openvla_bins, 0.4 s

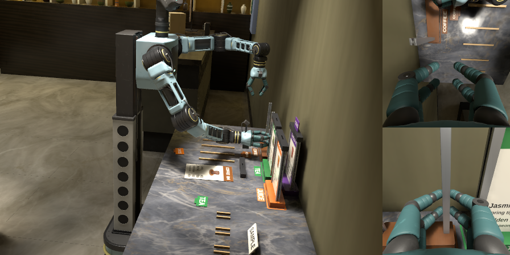R 372 58 1908, 99 7 -9, -11 33 -94, 6, tips 19 -11 129, 19 11 130, -19 11 130, -19 -11 130. L 337 -180 2051, -4 94 33, -100 -6 5, 25, tips 19 21 131, 19 -21 131, -19 -21 131, -19 21 131. Base. Camera 782, 5 -94 -34

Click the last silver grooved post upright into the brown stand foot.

128 127 128 128 128 128 0 128 128 128 128 128 128 128 128 128 128 128 128 128 128 128 128 128 128 59 128 128 128 128 128 128 128 128 128 128 128 128 128 128 128
